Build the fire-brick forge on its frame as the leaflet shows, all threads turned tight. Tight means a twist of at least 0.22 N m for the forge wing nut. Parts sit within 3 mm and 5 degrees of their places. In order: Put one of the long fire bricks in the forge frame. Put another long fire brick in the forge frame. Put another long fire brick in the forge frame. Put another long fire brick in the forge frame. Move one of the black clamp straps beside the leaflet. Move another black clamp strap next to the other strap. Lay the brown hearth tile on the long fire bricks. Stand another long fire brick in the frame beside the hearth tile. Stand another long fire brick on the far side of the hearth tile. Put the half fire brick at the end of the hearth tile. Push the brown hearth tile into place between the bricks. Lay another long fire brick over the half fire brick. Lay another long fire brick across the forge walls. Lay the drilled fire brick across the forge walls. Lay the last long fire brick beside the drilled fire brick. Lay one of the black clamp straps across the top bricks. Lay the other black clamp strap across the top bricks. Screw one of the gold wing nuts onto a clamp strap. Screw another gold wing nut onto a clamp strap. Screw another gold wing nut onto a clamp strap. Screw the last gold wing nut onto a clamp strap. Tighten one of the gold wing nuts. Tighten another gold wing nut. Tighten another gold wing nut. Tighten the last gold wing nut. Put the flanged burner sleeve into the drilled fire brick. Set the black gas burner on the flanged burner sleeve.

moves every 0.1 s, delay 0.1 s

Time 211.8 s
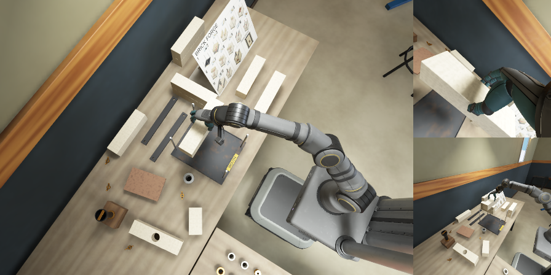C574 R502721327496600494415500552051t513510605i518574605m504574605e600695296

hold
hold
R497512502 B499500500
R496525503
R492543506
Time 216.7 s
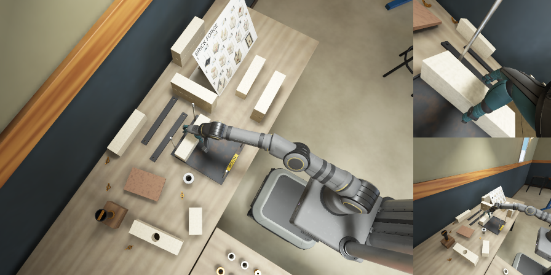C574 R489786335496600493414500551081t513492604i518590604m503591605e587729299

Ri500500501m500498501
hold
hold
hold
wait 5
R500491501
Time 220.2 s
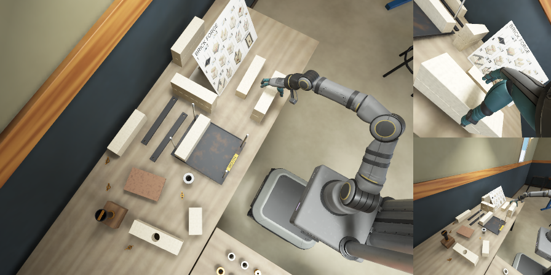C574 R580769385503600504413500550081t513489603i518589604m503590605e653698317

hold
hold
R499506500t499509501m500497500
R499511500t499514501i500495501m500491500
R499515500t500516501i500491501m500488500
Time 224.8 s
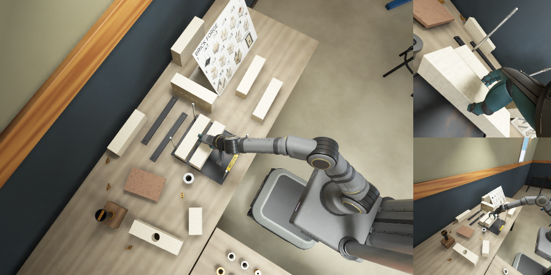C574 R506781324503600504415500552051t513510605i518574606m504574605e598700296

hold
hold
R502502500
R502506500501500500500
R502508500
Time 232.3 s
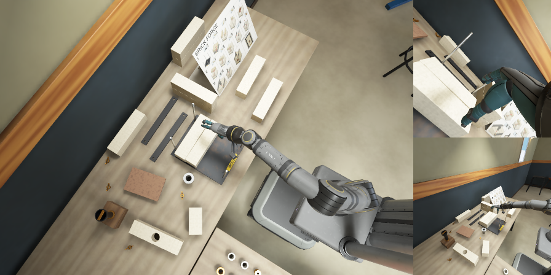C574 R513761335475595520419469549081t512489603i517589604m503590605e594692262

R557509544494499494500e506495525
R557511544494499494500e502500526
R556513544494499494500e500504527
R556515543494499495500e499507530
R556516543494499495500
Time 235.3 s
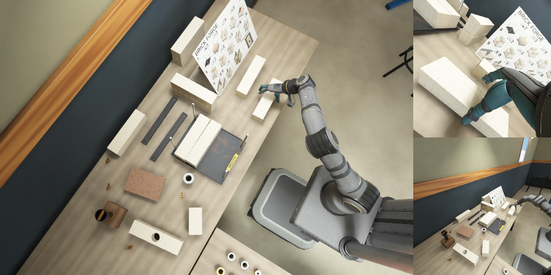C574 R581786385496600494414500550081t512491604i517587605m503588605e601707306

R500515500i500488500m500489500
R500510500t501508501i500490500m500488500
Ri500490500m500489500
Rt500503498i500501500m500495500
R501501500m500502500
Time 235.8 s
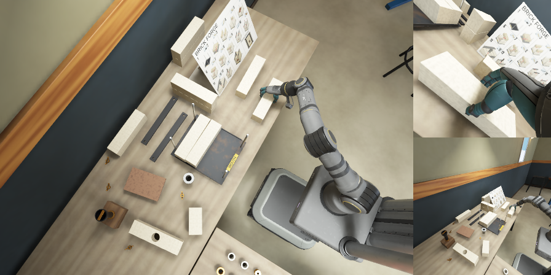C574 R581791385496600494414500550055t513504605i517572606m503572606e601709307

Rt500507500i500494499m500497499
Rt501518500i500485499m500492499
Rt501527497i500480497m500488498
Rt501527497
Rt501529495i500479497m501487498
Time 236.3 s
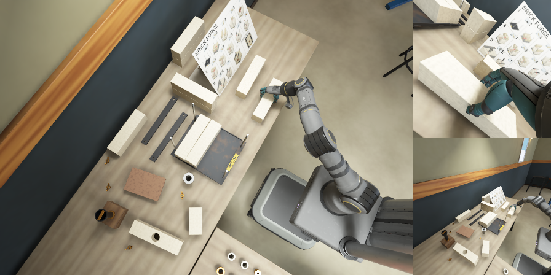C574 R581791385496600494414500550052t513507605i518571605m503571605e601710307

hold
hold
R501491500t502529495
R501482500e499494495
R500468500
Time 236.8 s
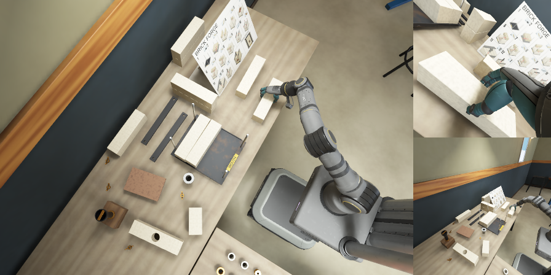C574 R581791385497600494414500550051t513506605i518570605m504570606e601710307

R500458500
R500454500
R500458500
R500471500
R500484500
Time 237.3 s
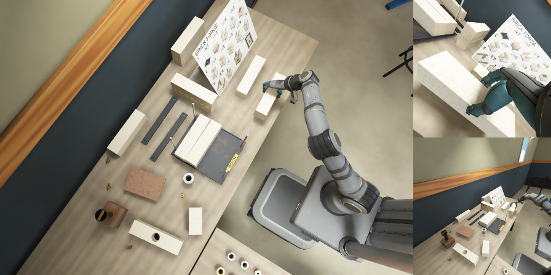C574 R581776385496600494414500550051t513506605i518569605m504570606e602704304

hold
Rt503530494
hold
hold
B500497500
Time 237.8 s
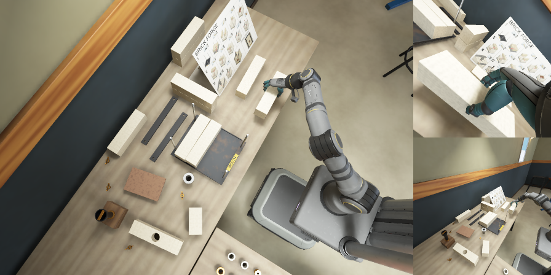C574 R581773385496600494414500550051t514506605i518569605m504570606e602702303

B500489500
B499478500
B499465500
B498454500
B498445500
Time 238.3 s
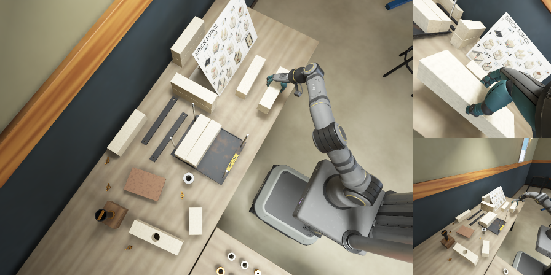C574 R587773393497600494414500550051t514506605i518569605m504570606e607702310

B497439500
B498434500
B498431500
B498431500
B497433500
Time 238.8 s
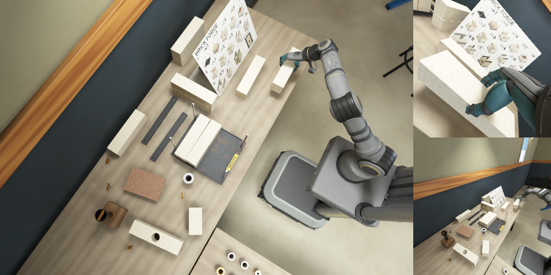C574 R605774421496600494414500550051t514506605i518569605m504570606e624702336

B497438500
B498445500
B498453500
B499463500
B499475500
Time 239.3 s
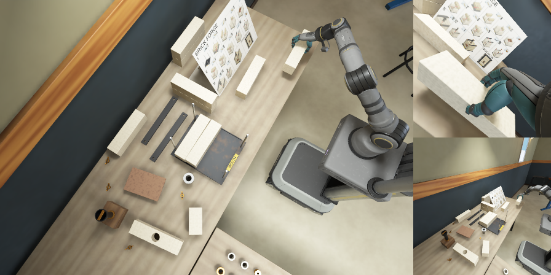C574 R621774446496600494414500550051t514506605i518569605m504570606e641702362

B500488500
hold
hold
hold
hold
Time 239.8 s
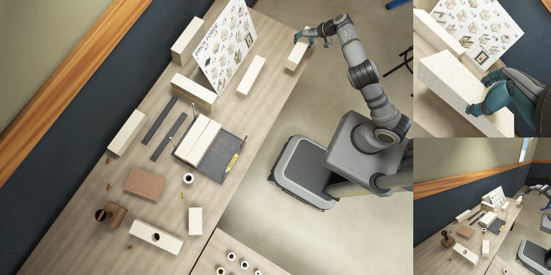C574 R623773449496600494414500550051t514506605i518569605m504570606e644702367

R500483500
R499466499
R498447497
R496437494
R493432489
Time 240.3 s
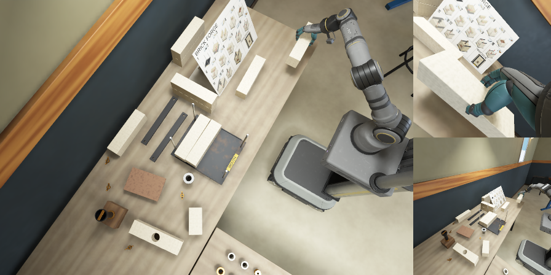C574 R623764449496600494414500550051t514506605i518569605m504570606e645700366

R488431484
R483434478
R478439471
R472448463
R467458456
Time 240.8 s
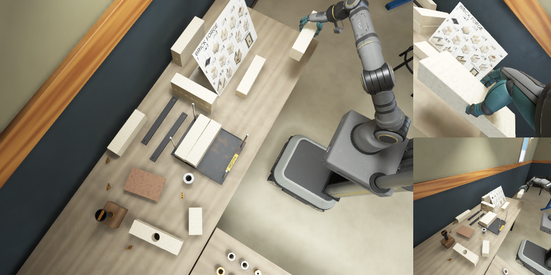C574 R618740443496600494414500551051t514506605i518569605m504570606e647690357

R462470450
R460481447
R458491445
R458499444
R459506445e498497459
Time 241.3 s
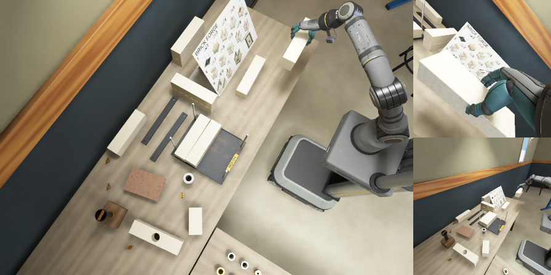C574 R601729421496600494414500551051t514506605i518569605m504570606e648683340

R461510448e497500462
R466511455e497502468
R472510464e498502476
R483506477
hold
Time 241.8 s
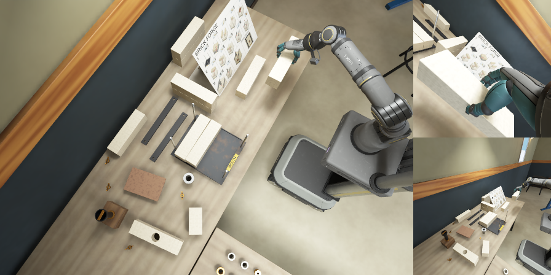C574 R587733404496600494414500551051t514506605i518569605m504570606e647683325

hold
hold
R500498500
hold
R500498501500501500500e505496503
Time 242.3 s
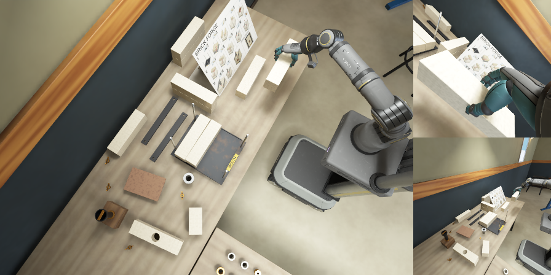C574 R585734401496600494414500551051t514506605i518569605m504570606e647683324

Re514490509
Re523485515
R501498501500500500500e527483519
Re527485520
Re525487520
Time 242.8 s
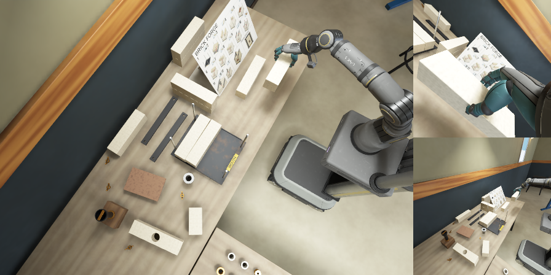C574 R585734401497600494414500551051t514506605i518569605m504570606e652679327

R500497500e523490518
Re517493514
hold
hold
hold
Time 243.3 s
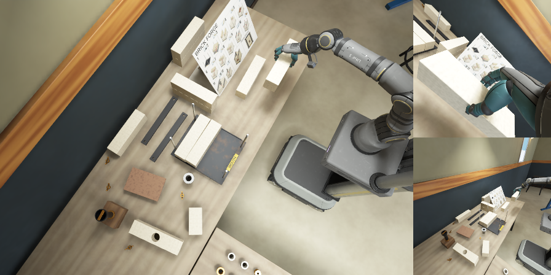C574 R585734401497600494414500551051t514506605i518569605m504570606e660675334

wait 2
R500498500
R495501497500499501500
R485506492501498503500
R472513483503497505500e496502500
R459520472505496508500t500530495e495502500
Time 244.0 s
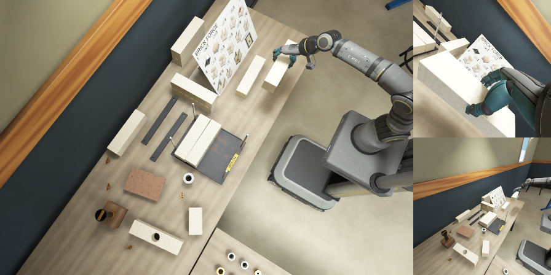C574 R583735400495600495413498550051t514506605i518569605m504570606e660675334

R451526459506496511500e496502499
R448530447507498514500e495502495
R453531438508500516500e495502488
R466526443507501514500e495502484
R480520454506502511500e498501486
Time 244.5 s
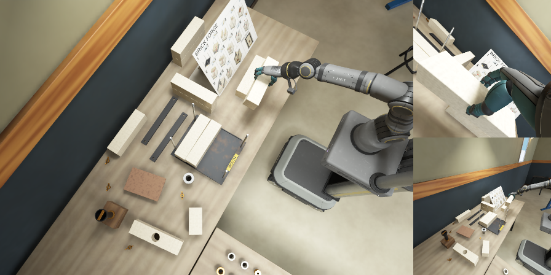C574 R563746382479598503414480546051t513506605i518569605m504570606e658676332

R491514468504503508500e502499496
R497510479503503505500t503531495i499481497e505498506
R499506486502502504500e506497513
R501504489e506498513
R501503490501501503500e505499511
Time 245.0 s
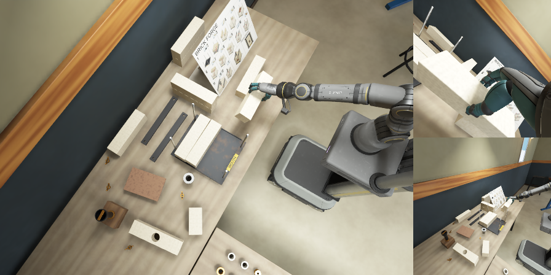C574 R559752371470595510418469548051t514505605i518569605m504569606e658676331

R501502490501501503500e504499508
R501501491501501503500e503499506
hold
R501499497
hold
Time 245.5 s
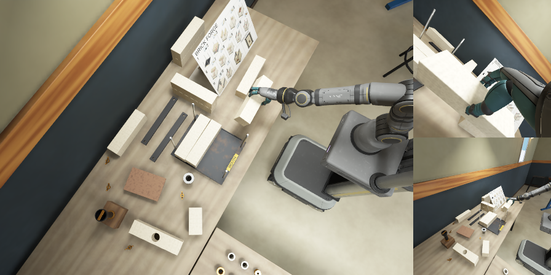C574 R558753367467594511419466548051t514505605i518569606m504569606e660676334

hold
hold
hold
hold
hold
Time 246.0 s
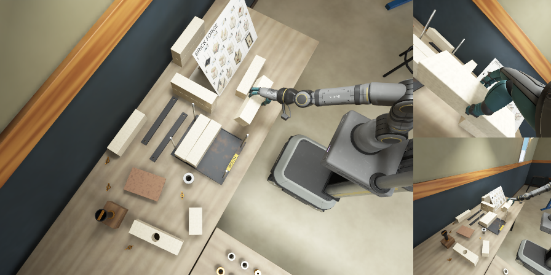C574 R558753367467594511419466548051t514505605i518569606m504569606e660676334

R502498501
hold
hold
hold
R499486499
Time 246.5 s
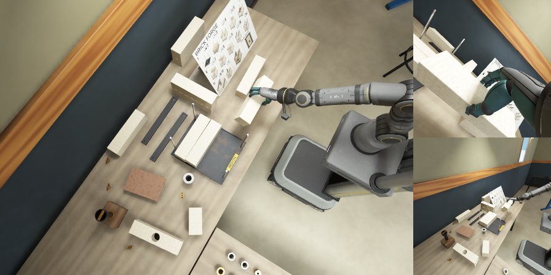C574 R559753367467594511419466548051t514505605i518569606m504569606e660676334

R496473496500501499500
R488466487499501498500e506498493
R480468476498500496500e499501497
R473477465496500494500e489505502
R466491456495499492500
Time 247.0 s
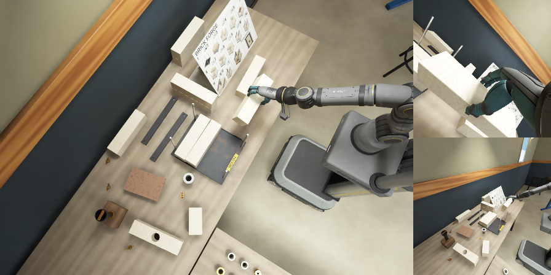C574 R555744363470595511419468549051t514505605i518569606m504569606e661675332

R462504449494499492500
R459515447494500491500
R459522447495500492500
R459526449495500492500
R460528450495500492500
